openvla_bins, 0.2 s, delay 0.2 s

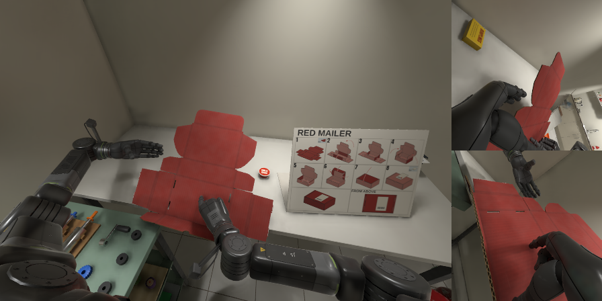R -54 215 591, -5 28 96, -54 -82 21, 72, tips 15 -12 123, 16 106 124, 6 43 74, -10 40 66, -21 39 60. L -288 4 623, 87 26 -42, -49 29 -83, 96, tips 15 12 123, 21 -105 124, 4 -106 125, -13 -107 122, -28 -104 102. Base. Head 22 38. Camera 1391, -1 -76 -64

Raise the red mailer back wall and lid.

128 128 127 139 128 126 186 129 129 128 128 128 128 128 128 128 128 128 128 128 128 128 128 128 128 128 128 128 254 128 128 128 128 128 128 128 128 128 128 128 128 128 128 128 128 128 128 128 128
